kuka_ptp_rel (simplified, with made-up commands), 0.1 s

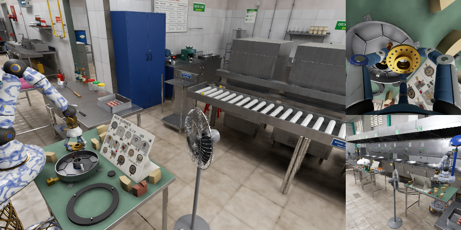R joints -9 23 -42 134 31 32 -33, 350 -151 123, 1 0 -100, 92 -39 1, 68, tips 0 -42 146, 37 21 146, -36 20 146. Torso joints 594. Base. Camera -374 -1114 880, 83 35 -44, 40 -92 3

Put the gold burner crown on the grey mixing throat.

PTP_REL {A1 3.36, A2 -0.72, A3 -0.15, A4 1.25, A5 -0.17, A6 -0.76, A7 -3.68}
GRIP(53.0)
